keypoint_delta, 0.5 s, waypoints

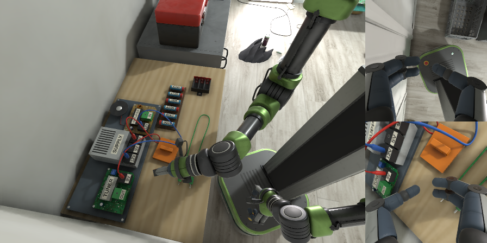R -67 663 214, -47 84 26, 85 36 38, 21, tips 0 -20 129, 12 19 130, -12 18 130. L 245 843 116, -26 97 3, 13 0 99, 21, tips 0 19 130, 12 -19 130, -12 -19 130. Base. Camera 1585, -2 86 51, 100 3 0

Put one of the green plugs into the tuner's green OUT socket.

R494505524575545451587526415t500500500i500501500m500500500 L500500500501500504500500495t500501500i500500500m500500500 B500500500
